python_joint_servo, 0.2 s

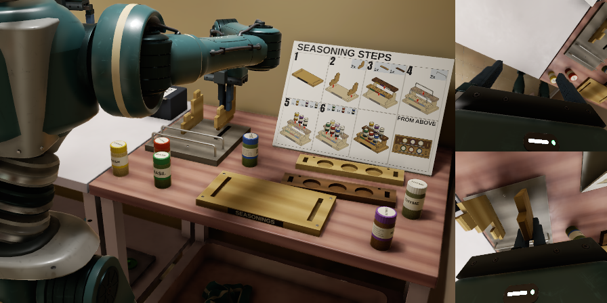R joints 82 35 -90 61 -94 83 -139, 591 -276 923, 1 0 -100, -26 -97 0, 9. L joints 109 28 -94 88 -73 95 -120, 484 111 1119, 0 0 -100, 0 -100 0, 110. Torso joints 428. Base. Camera -719 -487 1446, 88 14 -45, 16 -99 2
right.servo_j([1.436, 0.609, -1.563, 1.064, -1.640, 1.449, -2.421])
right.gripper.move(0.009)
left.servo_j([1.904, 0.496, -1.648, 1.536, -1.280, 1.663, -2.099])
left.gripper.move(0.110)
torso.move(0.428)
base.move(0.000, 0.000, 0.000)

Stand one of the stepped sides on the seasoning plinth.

right.servo_j([1.481, 0.775, -1.546, 1.279, -1.618, 1.512, -2.382])
right.gripper.move(0.000)
left.servo_j([1.905, 0.497, -1.648, 1.537, -1.281, 1.663, -2.098])
